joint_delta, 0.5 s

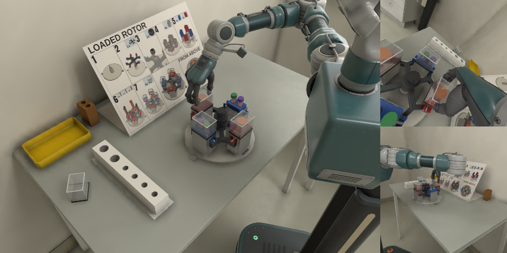R joints 75 86 -78 122 105 -55 -29, 413 -240 921, -1 0 -100, 51 86 0, 57, tips 15 10 124, 24 82 125, 6 82 125, -10 43 56, -22 42 51. Torso joints 637. Base. Camera 263 551 1583, 17 -69 -71, -97 -22 -1

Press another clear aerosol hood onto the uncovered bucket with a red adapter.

R504502506503503494503485t504547486i498477496m500477494r500500500l501499501 B500500500
